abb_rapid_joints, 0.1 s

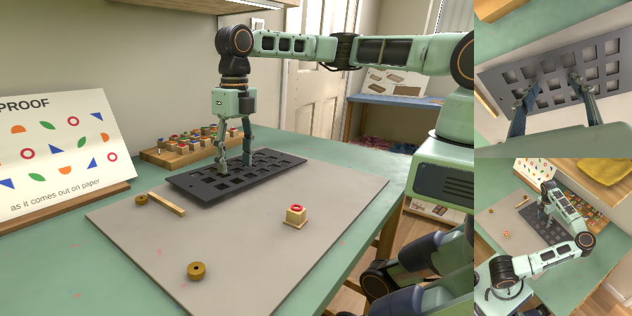R joints 28 88 93 106 -86 91 -98, 464 202 45, -2 3 -100, -8 -100 -3, 73. Torso joints 317. Base. Camera 27 672 301, 63 -69 -36, -74 -67 0
MoveAbsJ [28.0,88.0,93.3,105.6,-85.6,91.4,-97.7], vmax, fine, tool0;
g_MoveTo 73.0;
Set_torso [316.7];
Set_base [0.0,0.0,0.0];

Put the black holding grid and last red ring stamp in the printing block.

MoveAbsJ [27.8,88.7,92.0,105.4,-86.3,91.0,-97.8], vmax, fine, tool0;
g_MoveTo 63.0;
Set_torso [315.7];
Set_base [0.1,-0.1,0.0];
